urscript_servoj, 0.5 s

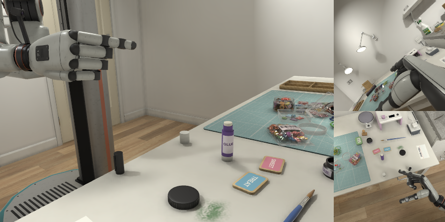R joints -55 48 113 79 99 -114, 117 586 986, -94 32 -14, 30 94 15, 97, tips 21 -16 175, 22 143 178, 9 62 113, -15 57 98, -30 53 98. Torso joints 564. Camera 548 1097 1010, -74 -61 -27, -63 78 -4
servoj([-0.9660, 0.8401, 1.9711, 1.3774, 1.7317, -1.9949])
rq_move(74)
set_thumb([0.021, -0.016, 0.175])
set_index([0.022, 0.143, 0.178])
set_middle([0.009, 0.062, 0.113])
set_ring([-0.015, 0.057, 0.098])
set_little([-0.030, 0.053, 0.098])
set_torso([0.564])

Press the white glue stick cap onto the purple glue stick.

servoj([-0.9759, 0.8385, 1.9839, 1.4369, 1.6888, -2.0082])
rq_move(100)
set_thumb([0.021, -0.002, 0.176])
set_index([0.022, 0.137, 0.178])
set_middle([0.009, 0.061, 0.106])
set_ring([-0.014, 0.057, 0.094])
set_little([-0.030, 0.055, 0.085])
